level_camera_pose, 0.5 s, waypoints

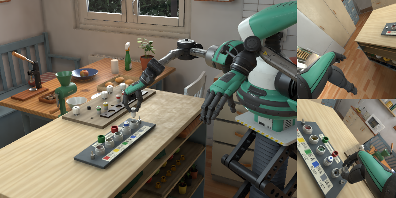R -82 640 1456, 0 100 0, -100 0 9, 15, tips 15 31 124, 24 60 125, 7 61 125, -10 43 56, -22 41 51. L 205 450 974, 0 100 0, 87 0 50, 96, tips 15 12 123, 21 -106 124, 4 -106 125, -13 -107 122, -28 -104 102. Base. Camera 747, -1 38 93, 100 2 0
R479660614500600500400500509015t500500500i500500500m500500500r500500500l500500500 L551612493500600500587500550096t500500500i500500500m500500500r500500500l500500500 B500500500

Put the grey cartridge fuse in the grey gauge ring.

R480662613500600500400500506000t501509498i499496499m499495498r500501500
